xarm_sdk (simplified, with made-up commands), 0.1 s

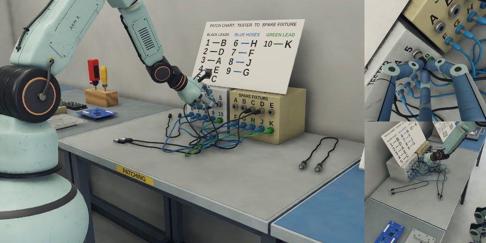R 633 36 115, 80 -15 -59, -60 -20 -77, 6, tips 0 -12 146, 9 5 144, -9 5 143. Base. Camera -370 -846 415, 67 69 -26, 71 -70 -4
arm.set_servo_cartesian([633.3, 36.2, 115.4, -127.2, -14.5, -89.9])
arm.set_gripper_position(33)
arm.move_thumb(0.0, -11.7, 145.8)
arm.move_index(9.2, 5.4, 143.6)
arm.move_middle(-8.5, 5.1, 143.4)
base.move(0.0, 0.0, 0.0)

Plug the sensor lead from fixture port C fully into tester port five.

arm.set_servo_cartesian([644.1, 35.9, 114.4, -127.0, -14.5, -89.9])
arm.set_gripper_position(32)
arm.move_thumb(0.0, -14.7, 147.8)
arm.move_index(-9.7, -3.5, 130.6)
arm.move_middle(10.4, -4.3, 130.4)
